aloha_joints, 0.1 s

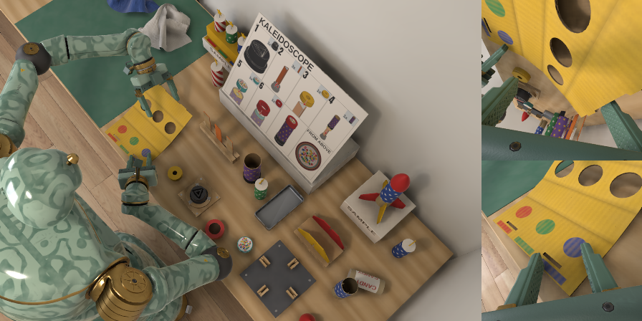R joints 54 17 -94 120 13 -72 -99, 373 120 17, 55 66 -51, 77 -64 0, 46. L joints 93 43 -98 74 -70 85 87, 538 178 77, -23 -66 -71, 96 -3 -28, 101. Torso joints 258. Base. Camera 198 -502 1416, 26 25 -93, 69 -72 -1
[1.629, 0.756, -1.712, 1.287, -1.221, 1.480, 1.515, 0.92, 0.941, 0.295, -1.636, 2.089, 0.228, -1.264, -1.728, 0.42, 0.258, 0.000, 0.000, 0.000]

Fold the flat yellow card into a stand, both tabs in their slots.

[1.630, 0.749, -1.715, 1.279, -1.221, 1.492, 1.514, 0.91, 0.942, 0.290, -1.643, 2.061, 0.260, -1.261, -1.732, 0.42, 0.257, 0.000, 0.000, 0.000]
